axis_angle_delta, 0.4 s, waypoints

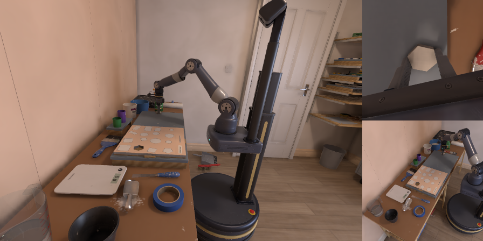R 550 -307 68, 0 0 -100, 15 -99 0, 45. Base. Camera 414 1051 484, -4 -94 -34, -100 2 7

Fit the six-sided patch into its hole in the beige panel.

position: 0.0 0.2 1.4; rotation: -0.10 -0.33 -0.94 0.6; gripper: 3.8
base: 0.0 0.0 0.0
